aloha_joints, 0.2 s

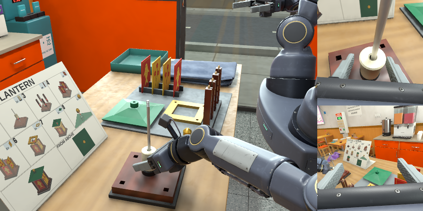R joints 20 -25 -69 131 50 89 44, 208 -364 399, 91 42 -7, 42 -91 -2, 110. L joints 69 83 60 120 26 -31 52, 507 166 72, 70 -42 -57, -51 -86 0, 64. Torso joints 589. Base. Camera 396 840 582, 10 -89 -45, -99 -11 -1
[1.209, 1.450, 1.048, 2.090, 0.455, -0.547, 0.911, 0.59, 0.341, -0.437, -1.202, 2.281, 0.877, 1.550, 0.768, 1.00, 0.589, 0.000, 0.000, 0.000]

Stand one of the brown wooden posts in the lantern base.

[1.226, 1.432, 1.053, 2.114, 0.460, -0.546, 0.914, 0.59, 0.341, -0.437, -1.202, 2.281, 0.877, 1.550, 0.768, 1.00, 0.589, 0.000, 0.000, 0.000]
